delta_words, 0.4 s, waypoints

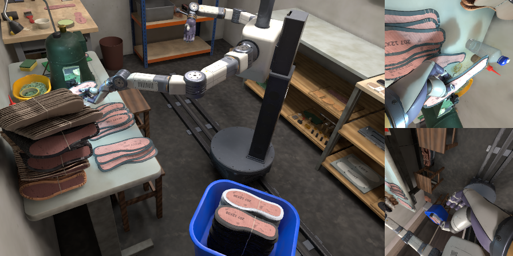R 13 785 1831, -2 -2 -100, -14 99 -1, 47, tips 15 15 125, 21 78 125, 4 78 125, -13 78 122, -27 80 109. L -465 794 1142, -96 -2 29, 8 -97 21, 0, tips 16 -39 125, 21 -55 126, 4 -52 126, -12 -48 122, -27 -50 109. Base. Camera 1706, 4 65 76, 100 -6 0

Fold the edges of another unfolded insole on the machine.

R right 0t500500500i500501500m500500500r500501500l500501500 L right 9 away 14 cw 6t499488496i499507498m500504498r500502499l500500500 B500500500
